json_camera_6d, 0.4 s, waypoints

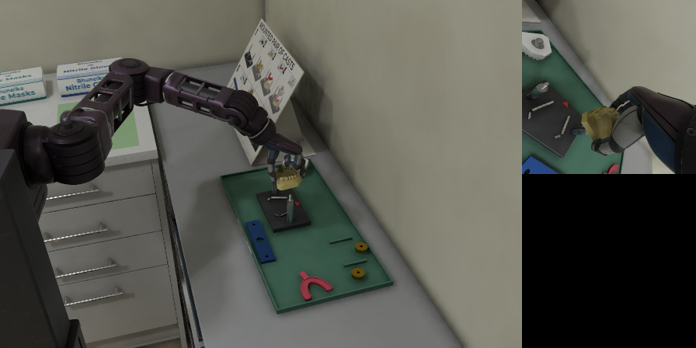R 63 5 1323, 10 94 34, 97 -17 19, 36, tips 12 6 104, 12 71 105, 5 38 53, -9 36 47, -18 35 42. Base. Camera 903, -3 -82 -57
{"arm": {"position": [0.063, 0.005, 1.323], "rotation": [-0.235, -0.311, 0.921, 0.967, -0.169, 0.190], "gripper": 0.036, "thumb": [0.012, 0.006, 0.104], "index": [0.012, 0.071, 0.105], "middle": [0.005, 0.038, 0.053], "ring": [-0.009, 0.036, 0.047], "little": [-0.018, 0.035, 0.042]}, "base": [0.000, 0.000, 0.000]}

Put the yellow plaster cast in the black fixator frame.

{"arm": {"position": [0.048, 0.008, 1.373], "rotation": [-0.465, -0.256, 0.848, 0.872, -0.300, 0.387], "gripper": 0.021, "thumb": [0.012, 0.016, 0.104], "index": [0.013, 0.061, 0.105], "middle": [0.005, 0.038, 0.053], "ring": [-0.009, 0.036, 0.047], "little": [-0.018, 0.035, 0.043]}, "base": [0.000, 0.000, 0.000]}
